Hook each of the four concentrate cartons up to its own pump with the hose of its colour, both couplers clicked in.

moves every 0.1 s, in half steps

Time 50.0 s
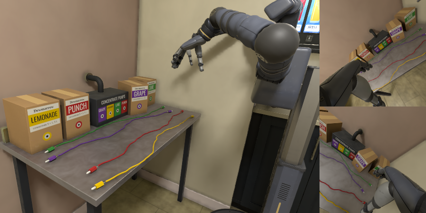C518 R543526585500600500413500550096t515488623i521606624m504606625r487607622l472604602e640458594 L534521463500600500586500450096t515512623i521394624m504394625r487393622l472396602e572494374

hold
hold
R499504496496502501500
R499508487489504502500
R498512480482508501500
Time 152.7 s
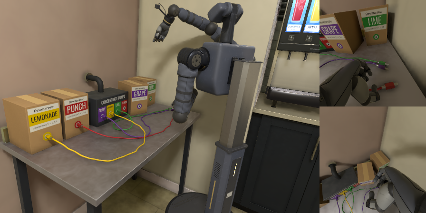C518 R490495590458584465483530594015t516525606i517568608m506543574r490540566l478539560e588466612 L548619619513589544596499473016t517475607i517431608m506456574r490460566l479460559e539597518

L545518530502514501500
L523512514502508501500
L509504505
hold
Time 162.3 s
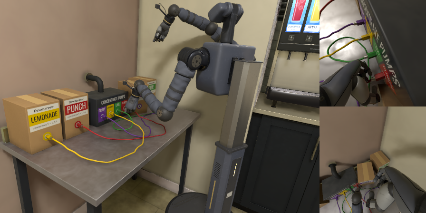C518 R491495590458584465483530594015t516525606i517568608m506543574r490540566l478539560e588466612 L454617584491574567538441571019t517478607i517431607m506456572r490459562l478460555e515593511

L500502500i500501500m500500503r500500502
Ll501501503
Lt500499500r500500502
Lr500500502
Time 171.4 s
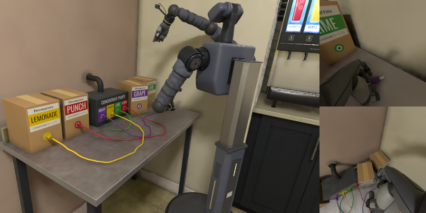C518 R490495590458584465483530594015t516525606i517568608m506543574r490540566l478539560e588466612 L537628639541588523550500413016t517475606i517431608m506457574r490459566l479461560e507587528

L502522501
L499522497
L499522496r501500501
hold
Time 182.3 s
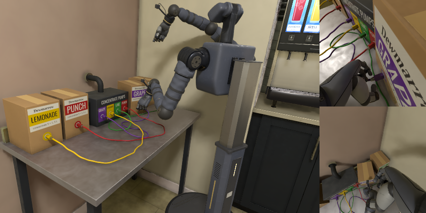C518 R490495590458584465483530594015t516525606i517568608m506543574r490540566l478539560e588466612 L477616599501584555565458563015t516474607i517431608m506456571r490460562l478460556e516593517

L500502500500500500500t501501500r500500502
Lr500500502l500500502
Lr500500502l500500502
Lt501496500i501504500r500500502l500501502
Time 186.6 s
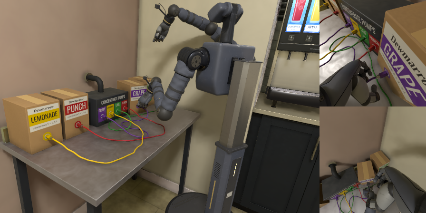C518 R490495590458584465482530594015t516525606i517568608m506543574r490540566l478539560e588466612 L480610597503582558574459554016t517475606i517431608m507457574r490460565l479461558e514593512

L532490511501534509500
L534498518501536509500l500500501
L535502520503536510500e485494482
L535504522503536510500
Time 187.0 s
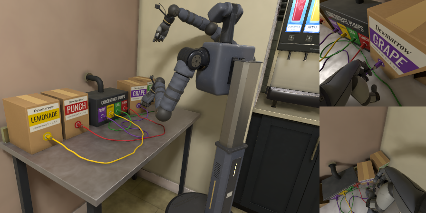C518 R490495590458584465483530594015t516525606i517568608m506543574r490540566l478539560e588466612 L487609601512582557588464532016t517475606i517431608m507457574r490460566l479461560e512592507

L536504525503534510500
L535506527505534510500
L535508529505536510500
L535510529506536508500
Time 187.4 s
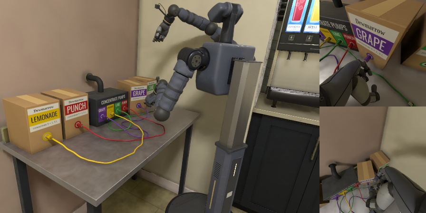C518 R490495590458584465483530594015t516525606i517568608m506543574r490540566l478539560e588466612 L494610606520581555595470510016t517475606i517431608m507457574r490460566l479461560e510591505

L534510531506534508500
L534512531504534508500e482492502
L532514530503536510500
L530514531503536510500
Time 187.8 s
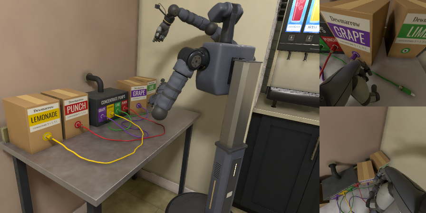C518 R490495590458584465483530594015t516525606i517568608m506543574r490540566l478539560e588466612 L503613613529582550595478480016t517475606i517431608m507457574r490460566l479461560e507590506

L531514534504534508500
L529512533503534510500
L527512532503536510500
L525512532503536510500
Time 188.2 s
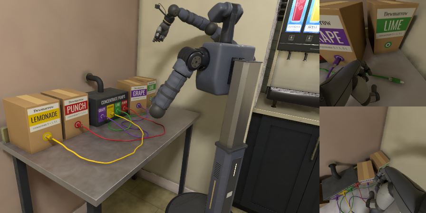C518 R490495590458584465483530594015t516525606i517568608m506543574r490540566l478539560e588466612 L510616620536583543588485455016t517475606i517431608m507457574r490460566l479461560e503588509

L523510533503534510500
L521508532503534510500
L521506532503534510500e472482526
L521506532503534510500
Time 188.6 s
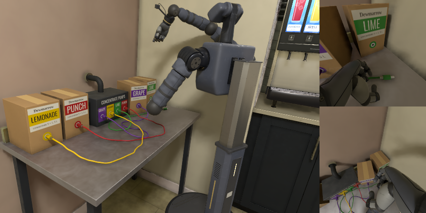C518 R490495590458584465483530594015t516525606i517568608m506543574r490540566l478539560e588466612 L515618627540585534574492433016t517475606i517431608m507457574r490460566l479461560e499585514

L519508532503536510500
L517512531505534510500
L513514525504526508500
L509514518503518505500
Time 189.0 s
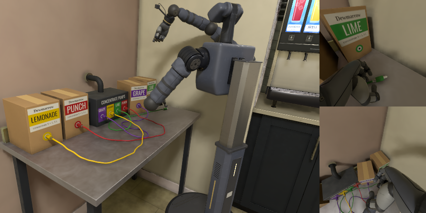C518 R490495590458584465483530594015t516525606i517568608m506543574r490540566l478539560e588466612 L518621633541587526556498417016t517475606i517431608m507457574r490460566l479461560e495582521

L503510510501510503500
hold
hold
L502502501
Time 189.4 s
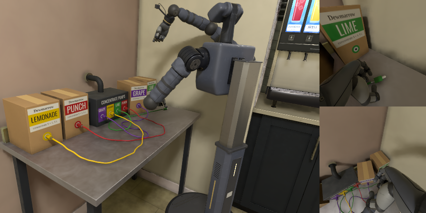C518 R490495590458584465483530594015t516525606i517568608m506543574r490540566l478539560e588466612 L519622634542587525552500415016t517475606i517431608m507457574r490460566l479461560e494581522

L510512514
L517524525
L514528522
L507526511t501496500i501504500
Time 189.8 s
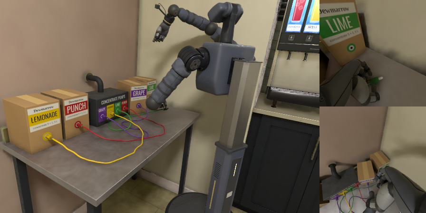C518 R490495590458584465483530594015t516525606i517568608m506543574r490540566l478539560e588466612 L521628638542587525552499415016t517475606i517431608m507457574r490460566l479461560e498582526

L501524503t501495500i501505500
L501524498i500505500
L501514498i500505500
Lt500499500i501505500
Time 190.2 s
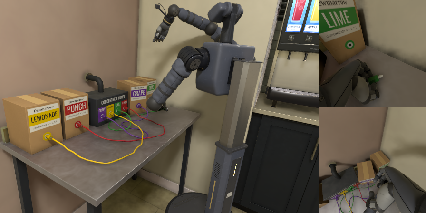C518 R490495590458584465483530594015t516525606i517568608m506543574r490540566l478539560e588466612 L521631638542587525553500415008t518470606i518437608m507457573r490460566l479461560e499583526

Lt499503500i500501500
Lt500494497i501507496m500499500r500500498l500500499
Lt501483492i503517490m500500497r500500497l501500497
Lt503476488i505521486r500500497
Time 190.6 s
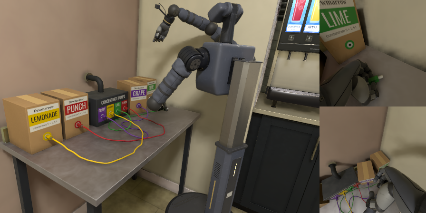C518 R490495590458584465483530594015t516525606i517568608m506543574r490540566l478539560e588466612 L521631638541587525553500415006t517469606i519440607m507456572r490460565l479461558e499583526

L500502500t503478488m500500497r500500497l501499497
Lt503479488i503518490m500500497r500500497l501500497
Lt502483491i503514493m500500497r500500497l500500498
Lt501488494i502511496m500500497r500500497l500500498
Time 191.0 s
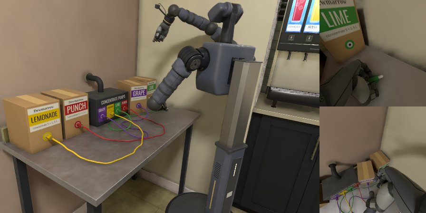C518 R490495590458584465483530594015t516525606i517568608m506543574r490540566l478539560e588466612 L522631638541587525553500415005t518468607i518441606m507457567r490460560l479461555e499583526

L500498500t501485492i502513494m500500497r500500497l500500498
L500488500502498501500t502483490i503515492m500500497l500499498
L499476502500494500500m500500497r500499498l500499498
L499462502499488497500t501488493i502511495r500499498l500499498
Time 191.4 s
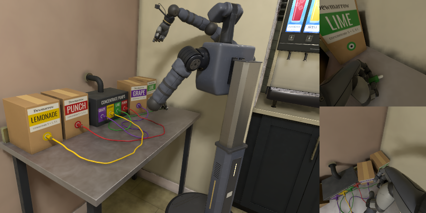C518 R490495590458584465483530594015t516525606i517568608m506543574r490540566l478539560e588466612 L521628638541587526555499417005t518468607i519441607m507457564r490459558l479460552e499584526

L499456502499480497500t501490494i502510496m500499498
L497464503499472496500r499499499l500499499e518510502
L496472507499466491500m500498500
L495482509498464489500
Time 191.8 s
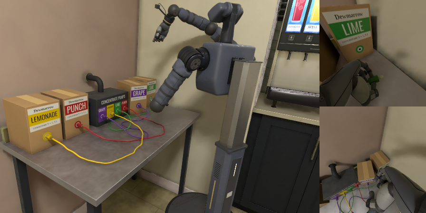C518 R490495590458584465483530594015t516525606i517568608m506543574r490540566l478539560e588466612 L520620640539586534572495431006t518468607i519441607m507455562r490458556l478459551e503586526

L495490509499464489500t501489493i501511494r500498499l500499500
L495496509499464489500t502490494i501510495
L493498508499466489500t501489494i501511495e533510513
L493500508499466489500t501490494i501510495e513500517
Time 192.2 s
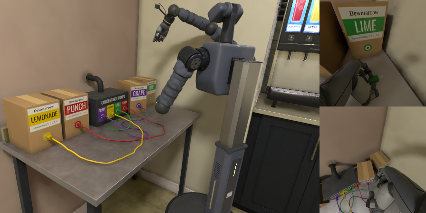C518 R490495590458584465483530594015t516525606i517568608m506543574r490540566l478539560e588466612 L519619642536582544587488452006t517468607i518441607m507454563r490457555l478458551e511589529

L492500510499464489500e497492522
L492500510502464488500e497492522
L492500510502466488500e514498522
L492500510499466489500e528504522
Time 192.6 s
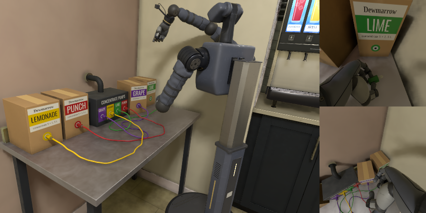C518 R490495590458584465483530594015t516525606i517568608m506543574r490540566l478539560e588466612 L517619644530579553595480476006t517468607i518441607m507454563r490457555l478458551e512588533

L494498511499464489500e534504524
L492498512500464487500e525498527
L492496512500466487500e509490530
L489496513499466489500e509490530
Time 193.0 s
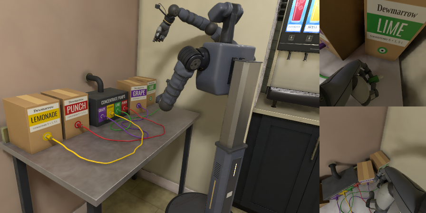C518 R490495590458584465483530594015t516525606i517568608m506543574r490540566l478539560e588466612 L514619647522577560596471502006t517468607i518441607m507454563r490457555l478458551e517587539

L489494513499466489500e521492532
L489494513500464487500e527492532
L491492514500464487500e524488536
L494492513498466487500e507482536
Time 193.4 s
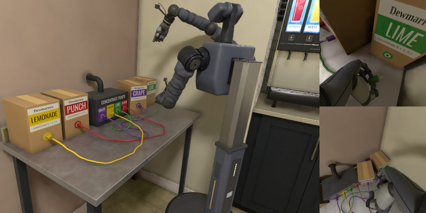C518 R490495590458584465483530594015t516525606i517568608m506543574r490540566l478539560e588466612 L512617650512575565589462527006t517468607i518441607m507454563r490457555l478458551e522585546

L492492512498466487500e489474539
L490494509498466487500e483470538
L492494510498466487500e483470538
L495494509498466487500e485468537
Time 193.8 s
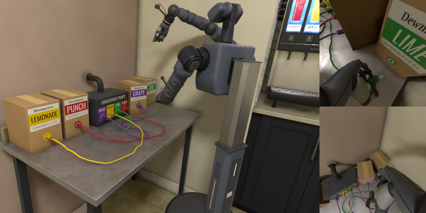C518 R490495590458584465483530594015t516525606i517568608m506543574r490540566l478539560e588466612 L510616653503575566574454549006t517468607i518441607m507454563r490457555l478458551e519579554

L495494509498466489500e488468536
L496494507498464489500e490466537
L496496507498464487500e490466535
L495496509500466487500e489464532
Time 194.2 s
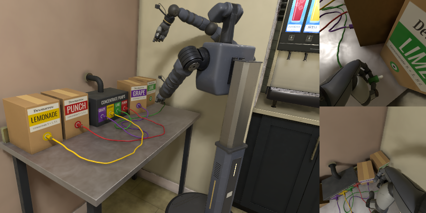C518 R490495590458584465483530594015t516525606i517568608m506543574r490540566l478539560e588466612 L508615655492576564554449567006t517468607i518441607m507454563r490457555l478458551e517572562

L493496508501466490500e497470528
L489496509501472492500e513482523
L489498509501480492500e524492517
L494500504499490496500e518496510
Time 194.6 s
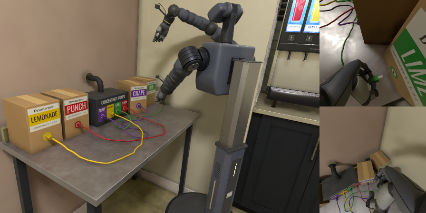C518 R490495590458584465483530594015t516525606i517568608m506543574r490540566l478539560e588466612 L506615656485576563538446575006t517468607i518441607m507454563r490457555l478458551e519568567

L499500502
L498500499500498500500
hold
hold
hold
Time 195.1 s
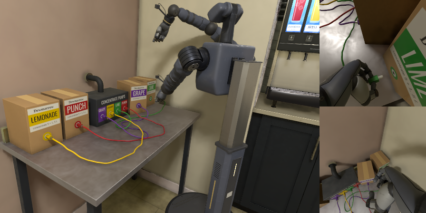C518 R490495590458584465483530594015t516525606i517568608m506543574r490540566l478539560e588466612 L505615656485577563537446575006t517468607i518441607m507454563r490457555l478458551e520567568

L485508508502504501500
L470514515501508503500e479482506
L464514518501508503500e473474510
L468508514t502486492i503513494e477474511
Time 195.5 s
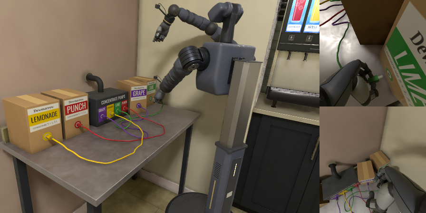C518 R490495590458584465482530594015t516525606i517568608m506543574r490540566l478539560e588466612 L501617659486576564540446574006t517468607i518441607m507454563r490457555l478458551e516564569

L477504511t502487493e485480512
L482500511t502489494i501511495e492482512
L486498510e496482511
L487498508e496480511
